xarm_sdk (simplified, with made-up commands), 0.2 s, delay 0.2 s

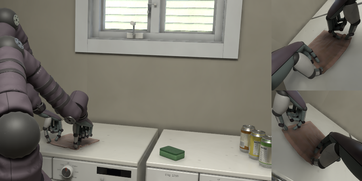R 440 301 16, -8 7 -99, 68 73 0, 6, tips 15 25 140, 15 57 141, 6 35 80, -9 32 70, -23 32 63. L 372 434 16, 1 -10 -100, -99 -12 0, 7, tips 15 -24 139, 15 -57 140, 7 -35 80, -9 -32 70, -22 -32 63. Camera -119 -981 467, 56 82 -14, 83 -56 4
right.set_servo_cartesian([439.5, 301.4, 16.4, -180.0, -5.9, 136.9])
right.set_gripper_position(41)
right.move_thumb(15.2, 25.3, 139.8)
right.move_index(15.2, 56.5, 140.6)
right.move_middle(6.5, 35.1, 80.0)
right.move_ring(-8.9, 32.0, 70.1)
right.move_little(-22.6, 31.9, 63.0)
left.set_servo_cartesian([372.1, 433.9, 16.1, 180.0, -5.7, -83.3])
left.set_gripper_position(55)
left.move_thumb(15.1, -23.5, 139.4)
left.move_index(15.1, -56.8, 140.3)
left.move_middle(6.7, -34.9, 79.5)
left.move_ring(-8.8, -32.2, 70.2)
left.move_little(-22.4, -31.8, 62.8)

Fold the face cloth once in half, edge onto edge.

right.set_servo_cartesian([437.5, 303.7, 12.7, -179.8, -5.9, 136.8])
right.set_gripper_position(4)
right.move_thumb(15.2, 32.8, 139.8)
right.move_index(15.3, 48.5, 140.6)
right.move_middle(6.4, 35.2, 80.2)
right.move_ring(-8.9, 32.0, 70.2)
right.move_little(-22.6, 31.9, 63.1)
left.set_servo_cartesian([372.9, 431.1, 13.2, 179.9, -5.8, -83.3])
left.set_gripper_position(16)
left.move_thumb(14.7, -24.0, 139.4)
left.move_index(15.2, -50.2, 140.2)
left.move_middle(6.6, -35.0, 79.1)
left.move_ring(-8.8, -32.5, 70.1)
